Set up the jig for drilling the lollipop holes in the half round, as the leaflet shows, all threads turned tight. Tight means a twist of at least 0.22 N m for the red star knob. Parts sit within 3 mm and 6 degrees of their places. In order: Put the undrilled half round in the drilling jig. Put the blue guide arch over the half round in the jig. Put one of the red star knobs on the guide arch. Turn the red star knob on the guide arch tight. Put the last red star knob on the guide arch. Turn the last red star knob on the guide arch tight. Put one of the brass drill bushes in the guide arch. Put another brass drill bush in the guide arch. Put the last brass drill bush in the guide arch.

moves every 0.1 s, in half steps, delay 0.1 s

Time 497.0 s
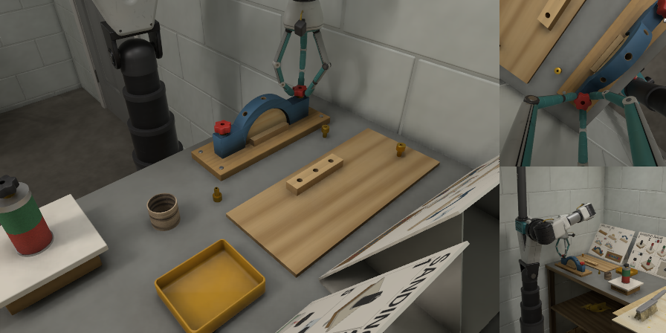C538 R524606458500600501431500573028t500480698i518510699m482511699e450506417

R500498502500656500500e505468518
R500498502500656500500
R500498502500656500500
R500498502500648500500t500513496i481490493m518488493
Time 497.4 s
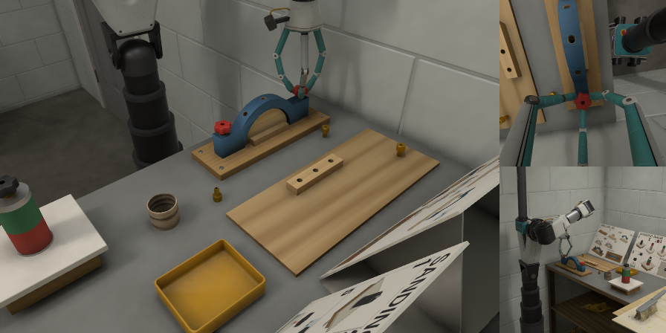C538 R524606458500600500509499600028t500480698i518511699m482511699e450501419

R502498502500612500500t500505499i493496498m506496498
R502498502500560500500t500499500i500501500m499500500
R500498502500484500500t500499500i501501500m499501500
R500498502500418500500t500499500i501501500m498501500
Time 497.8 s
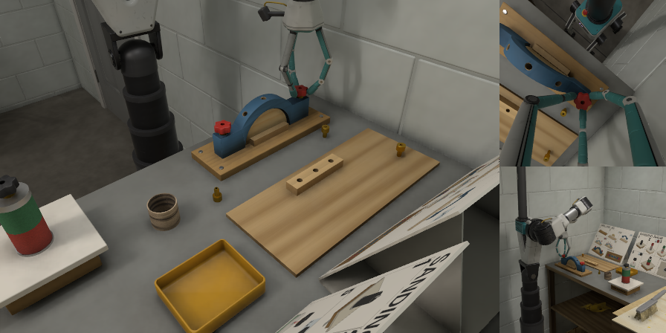C538 R524606458500600500569500572031t500478699i519511699m482511699e451497422

R500498502500372500500t500499500i501501500m498501500
R500500502500352500500t500496500i504502500m496502500
R500498502500346500500t500495500i504502500m496502500
R500500502498344500500
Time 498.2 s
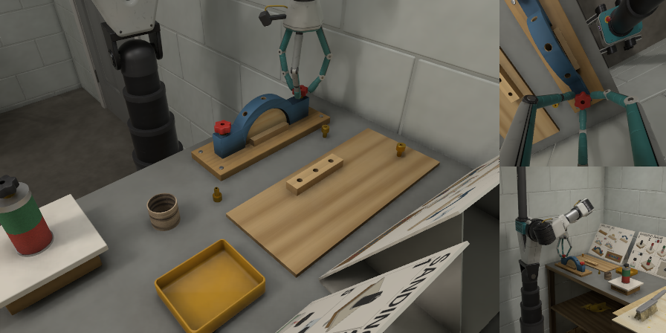C538 R524606458500600501522499597036t500476699i521513699m479513699e450500419

R500498502498344500500
R500498502498344500500
R500498502500344500500
R498500502500344500500
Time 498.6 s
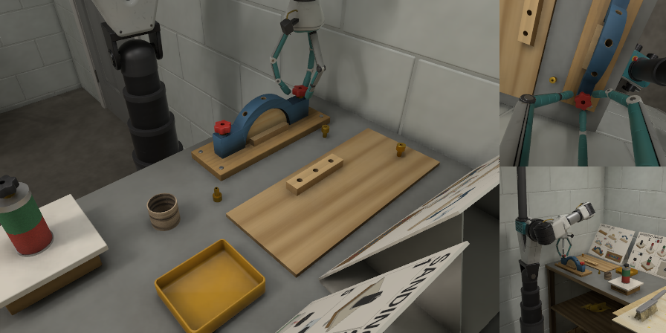C538 R524606458500600500441500581043t500472699i524514699m476514699e450506417

R500498502500342500500
R498500502500342500500e500522494
R500498504500342500500
R498500502500344500500
